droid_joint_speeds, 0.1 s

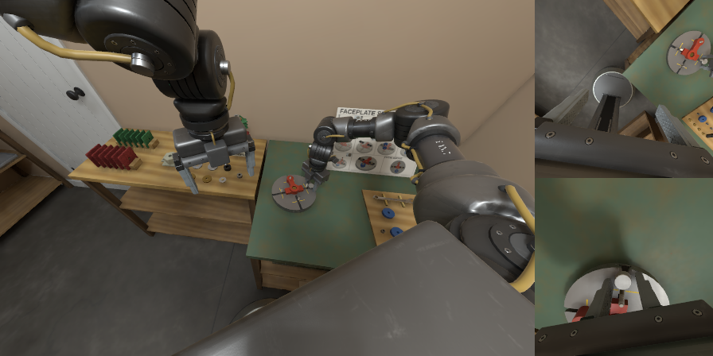R joints 83 51 -109 90 -66 -5 27, 504 -414 39, 0 0 -100, -98 -21 0, 37. L joints 139 -5 -107 106 -54 41 -153, 384 -45 389, 0 0 -100, 0 -100 0, 110. Torso joints 780. Base. Camera 122 -31 673, 60 -26 -76, -40 -92 0

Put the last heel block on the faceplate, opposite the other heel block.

[0.17, 0.06, 0.06, 0.15, -0.20, 0.06, 0.09, 0.66, 0.00, 0.00, 0.00, 0.00, 0.00, 0.00, 0.00, 0.00, 0.000, 0.000, 0.000, 0.00]
